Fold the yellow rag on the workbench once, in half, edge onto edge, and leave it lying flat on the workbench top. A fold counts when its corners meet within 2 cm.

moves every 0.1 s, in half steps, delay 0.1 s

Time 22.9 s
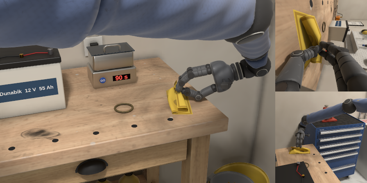C525 R534620519406532507468405503000t500491676i515503678m485502676e545533416

hold
hold
R495496497
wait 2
R497490499
R500484500
R504476501
R504472499
R499470496
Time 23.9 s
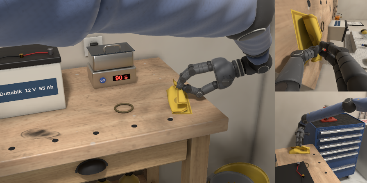C525 R535616519406532507468405503000t500491676i515503678m485502676e546530415

R491470497501500502500
R479472498501500504500
R470480499502500506500
R466488498500500506500
R464494499499500504500
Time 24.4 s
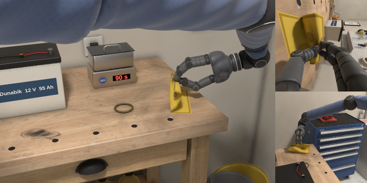C525 R530611519405529507471404502000t500491676i515503678m485502676e550527412

R470498499
R480498498
hold
hold
hold
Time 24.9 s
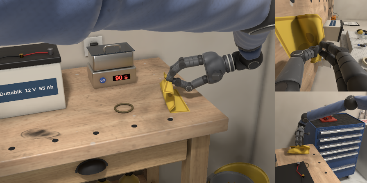C525 R526611519404528507472404502000t500491676i515503678m485502676e551527411

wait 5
R495498497
R489500497
R483502499
R470506499502498499500
R460508498501496497500
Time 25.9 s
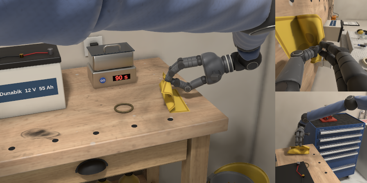C525 R524612520404528507472404502000t500491676i515503678m485502676e551528411

R458512498499494496500
R458514498499494496500
R462514499501494496500
R473510500501494497500
R483504499
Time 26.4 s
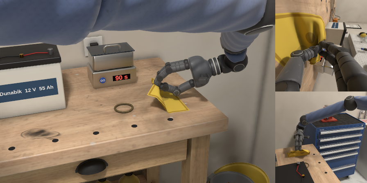C525 R514616520405531502469405500000t500491676i515503678m485502676e548528414

hold
R497498497
hold
hold
hold
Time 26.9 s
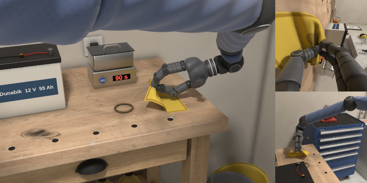C525 R513617519405531501469405500000t500491676i515503678m485502676e548528414

hold
hold
R502494499499500503500
R507490502498500507500
R514490504498500513500
R519490509499500517500
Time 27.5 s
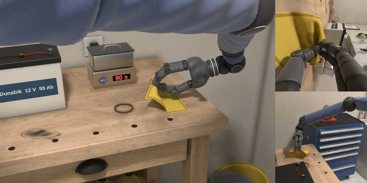C525 R515616520403526501475403501000t500491676i515503678m485502676e545531416

R526492509501502523500
R528494508501502525500
R527500506501500518500e413596535
R522500504501500510500e413590531
R515500500499500504500e427576521
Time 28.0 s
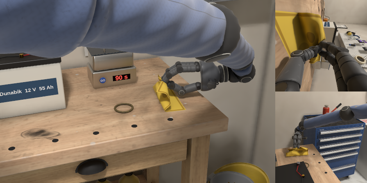C525 R524615524400510501490400500000t500491676i515503678m485502676e530549424

R505498496e447560510
R500496492e468540504
R495494489e484520501
Re493510498
hold
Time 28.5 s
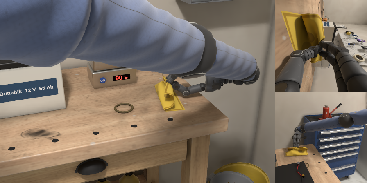C525 R526616525400509501491400501000t500491676i515503678m485502676e523556425

hold
hold
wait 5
R488492489t500506497i500494497m500498499
R488490489t500499499i500503499m500506501
R494490487501500497500t500490501i500513500m500515502
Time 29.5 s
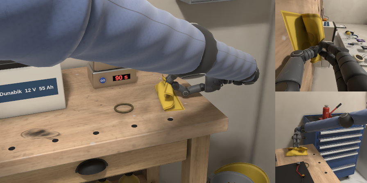C525 R525616525400508501492400501000t500491676i515503678m485502677e526554424

R498490488501500496500t500487501i500517500m500518501e521492485
R504490492501502491500t500488501i500515501e527488485
R511492496500504485500t500498500i500504500m500504500e530478482
R522492497500508481500t500497500i500503500m500504500e537468484
R530490497499510477500t500496500i500505500m500505500
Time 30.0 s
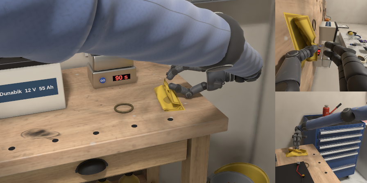C525 R528616524401516502484401501017t500479676i515519678m485519678e540545417

R539486498497512471500t500495500
R544480499498512467500m500504500
R541468498498512465500t500496500i500504500m500505500
R533458498495510464500t500496500i500504500
R523450499495506462500t500494500i500506500m500505500
